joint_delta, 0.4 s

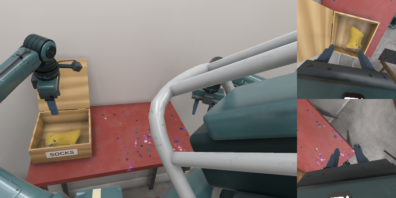R joints 101 39 -89 92 -81 97 -103, 492 -179 130, 1 0 -100, -40 -92 -1, 45. L joints 112 62 -93 91 96 -98 -57, 497 366 197, 19 0 -98, -98 -7 -19, 75. Torso joints 273. Base. Camera -80 198 631, 79 -21 -58, -18 -98 11

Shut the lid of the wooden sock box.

L525428540350448521416500 B500500500
